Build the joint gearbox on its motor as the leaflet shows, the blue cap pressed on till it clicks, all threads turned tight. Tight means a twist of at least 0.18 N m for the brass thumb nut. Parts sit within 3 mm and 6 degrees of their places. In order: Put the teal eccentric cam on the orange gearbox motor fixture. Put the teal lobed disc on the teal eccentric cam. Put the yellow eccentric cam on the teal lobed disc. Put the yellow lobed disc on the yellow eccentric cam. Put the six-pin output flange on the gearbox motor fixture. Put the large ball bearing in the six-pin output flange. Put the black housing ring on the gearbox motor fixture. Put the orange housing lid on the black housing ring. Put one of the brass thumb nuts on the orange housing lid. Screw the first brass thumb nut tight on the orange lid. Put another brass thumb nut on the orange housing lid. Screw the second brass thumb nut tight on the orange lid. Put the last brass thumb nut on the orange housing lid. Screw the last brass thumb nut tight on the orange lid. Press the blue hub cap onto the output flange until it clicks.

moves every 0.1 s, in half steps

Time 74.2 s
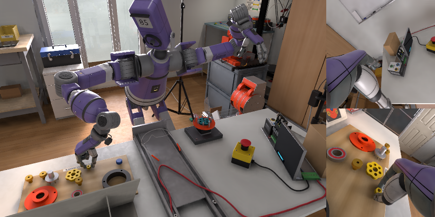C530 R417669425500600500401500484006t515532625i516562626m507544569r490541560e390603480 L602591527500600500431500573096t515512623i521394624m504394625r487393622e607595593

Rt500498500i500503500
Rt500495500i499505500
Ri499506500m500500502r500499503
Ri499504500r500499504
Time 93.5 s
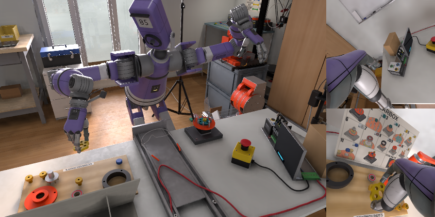C530 R421636421500600500491500400032t516515624i515579625m506545563r490543556e374605501 L602591527500600500431500572096t515512623i521394624m504394625r487393622e607595593

R614490559500438500500
R618500561500430500500
R616502559502426499500
R616500559502420499500
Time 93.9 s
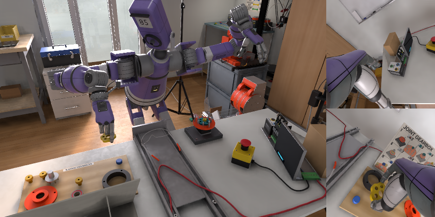C530 R445635433499600500539500408032t516515624i515579625m506545563r490543556e375604499 L602591527500600500431500573096t515512623i521394624m504394625r487393622e607595593

R618502561502414499500
R621502561502410499500e529484455 Le499500498
R621502561502408499500e538482445
R616500559502408499500e551480438
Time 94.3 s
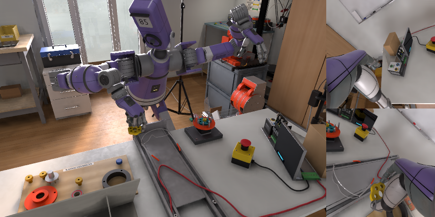C530 R469636446499600500587501450032t516515624i515579625m506545563r490543556e381601490 L602591527500600500431500573096t515512623i521394624m504394625r487393622e607595593

R618502561502406499500e563484428
R616500559502408499500e580482423
R616502559502410499500e597486420
R616502559502414499500e610490423
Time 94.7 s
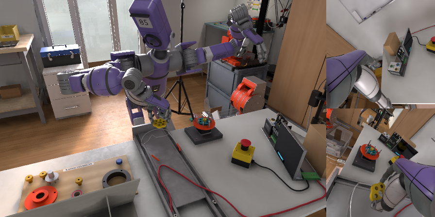C530 R493636458499600500599501514032t516515624i515579625m506545563r490543556e397598474 L602591527500600500431500572096t515512623i521394624m504394625r487393622e607595593

R616500559502416499500e626492428
R616500559502420499500e639500438
R618500561502424499500e649500451
R618502561499432498500e651502467
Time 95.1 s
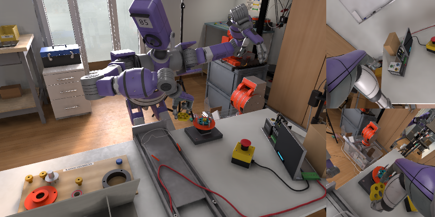C530 R518635470499600500576500565032t516515624i515579625m506545563r490543556e426597461 L602591526500600500431500572096t515512623i521394624m504394625r487393622e607595593

R614502559499440498500e649502483
R606510555500452500500e642508497
R595516551500464500500e622510507
R568532536499480498500e580516509
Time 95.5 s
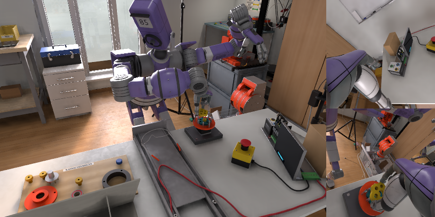C530 R539638481499600500552500586032t516515624i515579625m506545563r490543556e455598459 L602591527500600500431500572096t515512623i521394624m504394625r487393622e607595593

R539540521e539518505
R516538508e511518501
R504526502
R502512499
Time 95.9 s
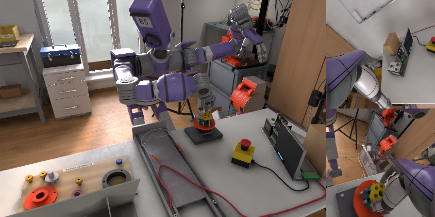C530 R542645483500600500551500586032t516515624i515579625m506545563r490543556e460601460 L602591527500600500431500573096t515512623i521394624m504394625r487393622e607594593

hold
R500500500
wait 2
R497504500499496496500
R497508500495492491500
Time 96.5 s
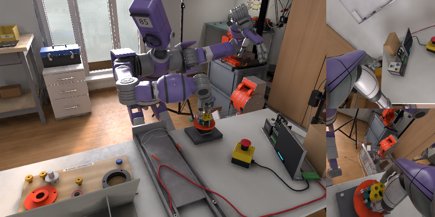C530 R542645483501600499550500586032t516515624i515579625m506545563r490543556e460602460 L602591527500600500431500572096t515512623i521394624m504394625r487393622e607595593

R496512501494492489500
R497512500
R500512500
R500510500
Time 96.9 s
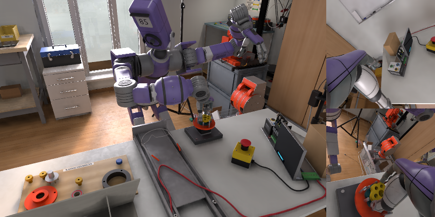C530 R542648483506600497547500588032t516515624i515579625m506545563r490543556e458604459 L602591527500600500431500573096t515512623i521394624m504394625r487393622e607595593

R500510500
R499514498
R500500500
hold
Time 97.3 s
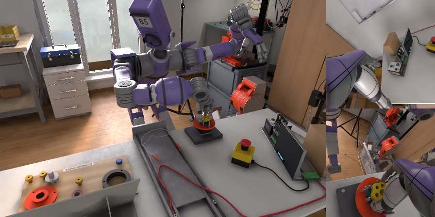C530 R542649483506600497547500588032t516515624i515579625m506545563r490543556e458605459 L602591527500600500431500573096t515512623i521394624m504394625r487393622e607595593

hold
hold
hold
hold
R500498497503498500500
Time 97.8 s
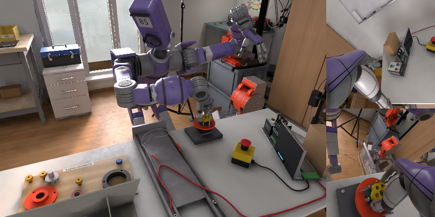C530 R542648483506600497547500588032t516515624i515579625m506545563r490543556e458605459 L602591527500600500431500573096t515512623i521394624m504394625r487393622e607595593

R498496497507496499500
hold
R499500498503498500500
hold
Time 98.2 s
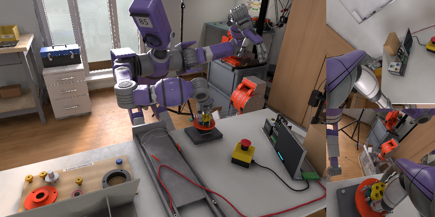C530 R541648482506600500545497589032t516515624i515579625m506545563r490543556e458606459 L602591527500600500431500573096t515512623i521394624m504394625r487393622e607595593

hold
hold
R500504500
R500508500
R500510500
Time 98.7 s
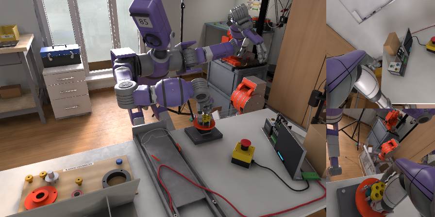C530 R541648483506600500545497589032t516515624i515579625m506545563r490543556e458606459 L602591527500600500431500573096t515512623i521394624m504394625r487393622e607595593

R500510500
R500510500
R500500500
Rt500511499i501489499
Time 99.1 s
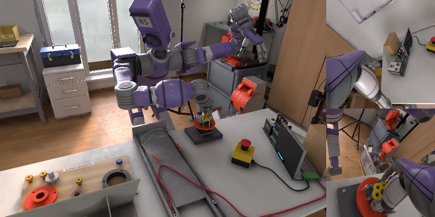C530 R541649483506600500545497589031t516515624i515578625m506545563r490543556e458607459 L602591527500600500431500573096t515512623i521394624m504394625r487393622e607595593

hold
hold
hold
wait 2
R500500500500498500500
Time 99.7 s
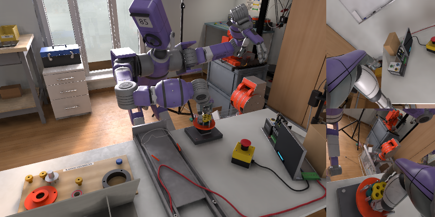C530 R541649483506600500545497589031t515516625i515578626m506545563r490543556e458607459 L602591527500600500431500573096t515512623i521394624m504394625r487393622e607595593

R501502502500494500500
R500502500500492500500
R497502500500494500500
hold
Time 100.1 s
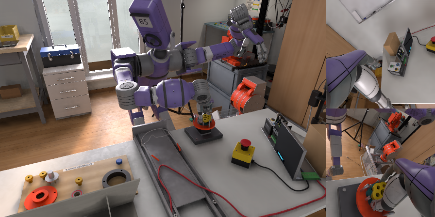C530 R541649483506600501541497591031t515516625i515578626m506545563r490543556e459607460 L602591527500600500431500573096t515512623i521394624m504394625r487393622e607595593

R498502497
R502502496500502500500
R503502498500506500500
R503502500500508500500
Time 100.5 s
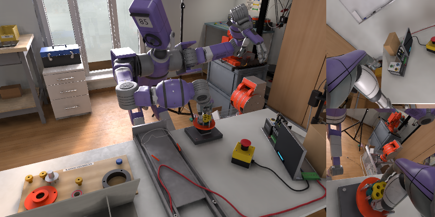C530 R541649482506600501543497590031t515516625i515579626m506545563r490543556e459607460 L602591527500600500431500573096t515512623i521394624m504394625r487393622e607595593

R502502503500510500500
R501502504500510500500
R497502502500508500500
R497502500500506500500
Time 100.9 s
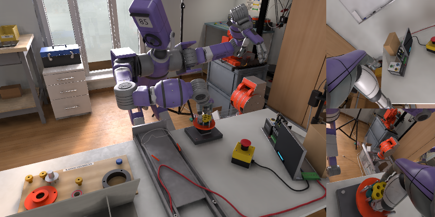C530 R541649483506600500548497587031t515516625i515578626m506545563r490543556e457607459 L602591527500600500431500573096t515512623i521394624m504394625r487393622e607595593

R498502497
R500502497
R503502498500498500500
R503502498500494500500
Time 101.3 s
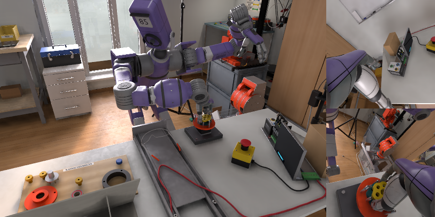C530 R541649483506600500549497587031t515516625i515578626m506545563r490543556e457607459 L602591527500600500431500573096t515512623i521394624m504394625r487393622e607595593

R500502500500492500500
R500502500500494500500
hold
hold
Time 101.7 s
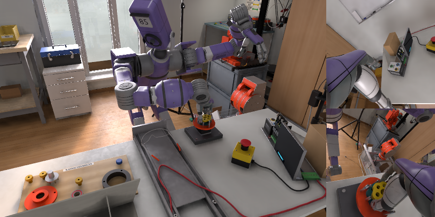C530 R541649483506600500546497589031t516516625i515578626m506545563r490543556e458607459 L602591527500600500431500573096t515512623i521394624m504394625r487393622e607595593

R500500500502496506500
R502500499501494512500
R502498499503494513500
R502498499504494515500
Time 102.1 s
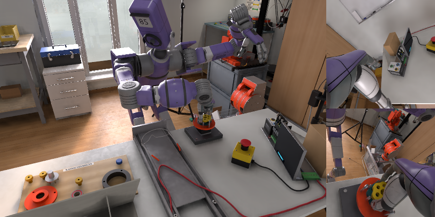C530 R541649482499600501543499590031t515516625i515578626m506545563r490543556e462606460 L602591527500600500431500572096t515512623i521394624m504394625r487393622e607595593

R502498499504494515500
R502498499501494514500
Rt502510499
R498498501501498504500
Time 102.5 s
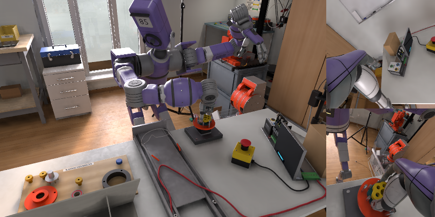C530 R541649482490599503539501592031t516516625i515578626m506545563r490543556e467605462 L602591527500600500431500572096t515512623i521394624m504394625r487393622e607595593

R497500500
hold
hold
R500504500
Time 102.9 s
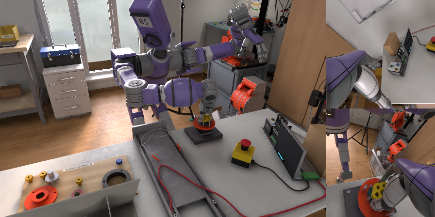C530 R541649482490599503539501592031t517516625i515578626m506545563r490543556e467605462 L602591527500600500431500573096t515512623i521394624m504394625r487393622e607595593

R500506500
R500508500t499510498
R499510498
R497512500t499509498i501488498
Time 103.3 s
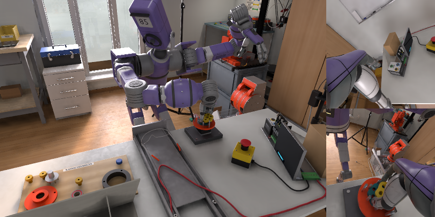C530 R541650482490599503539501592020t516524623i515572625m506545563r490543556e468606462 L602591527500600500431500573096t515512623i521394624m504394625r487393622e607595593

R497510500t500506500i501491499
R499500498t500505500
Rt500500501i501496500m500500501
Rt499502500i501495499m500500502r500499502
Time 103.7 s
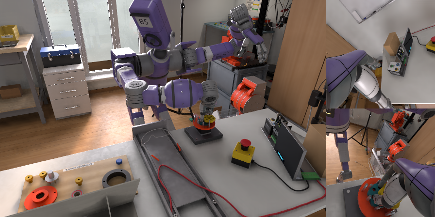C530 R541650482490599504539501592011t516529623i516565624m506545563r490543556e468606462 L602591527500600500431500573096t515512623i521394624m504394625r487393622e607595593

Rt499503500i500497500
Rt500504499r500500501
Rt500504499i500497499m500500499r500500499
Rt500492501i499508501m500499507r500499506
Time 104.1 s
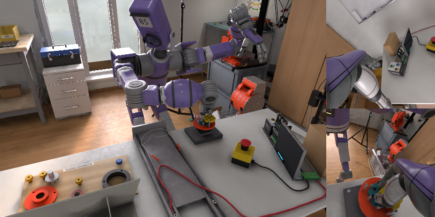C530 R541650482490599503539501592006t516532623i516562624m506545564r490543557e468606462 L602591527500600500431500573096t515512623i521394624m504394625r487393622e607595593

Ri499510502
Ri499508502
Ri500505501r500499504
Ri500505500m500500502
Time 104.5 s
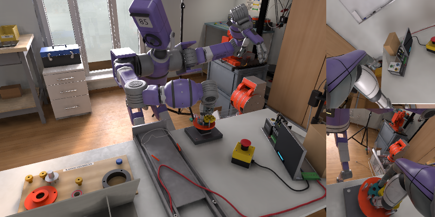C530 R541650482490599503539501592017t515524624i515568625m506544571r490541564e468606462 L602591526500600500431500573096t515512623i521394624m504394625r487393622e607595593

Rt500497500i500507500m500500502
R497500502t500496500i500510500m500500502
R497496502i499511501m500500502
R498490504i499511501
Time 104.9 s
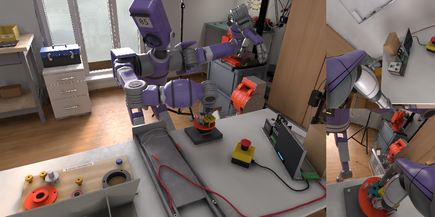C530 R541650482490599503540501592022t515520624i515571625m506544573r490540566e467606462 L602591526500600500431500573096t515512623i521394624m504394625r487393622e607595593

R499482506t500496501i500513501
R500472503t500491500i501515499
R502464499499502498500t500488500i501513499
R508466497499510498500i500504500
